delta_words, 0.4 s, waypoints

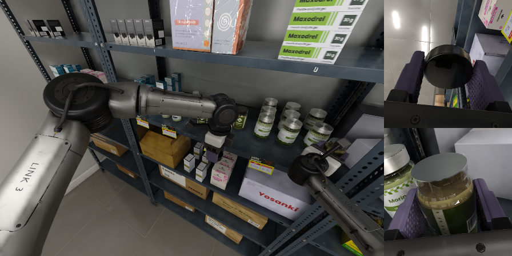R 507 381 363, 88 0 48, 48 1 -88, 58. L 85 373 352, 0 100 0, 54 0 84, 54. Base. Head 32 37. Camera 1658, 0 60 80, 100 0 0

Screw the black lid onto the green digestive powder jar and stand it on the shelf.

R left 129 up 14 near 70 tipaway 0 close 14 L right 0 tipaway 0 close 16 B500500500
